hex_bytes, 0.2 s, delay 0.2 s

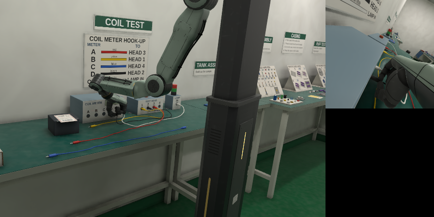R -225 481 1618, -3 98 18, 75 -10 66, 0, tips 22 46 128, 26 65 130, 8 52 83, -13 48 74. Base. Camera 510, 2 25 97, 100 -8 0

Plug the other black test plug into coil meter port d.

82D7F17FE800800800FFF8008008008008008008008067ED8008067ED800800800
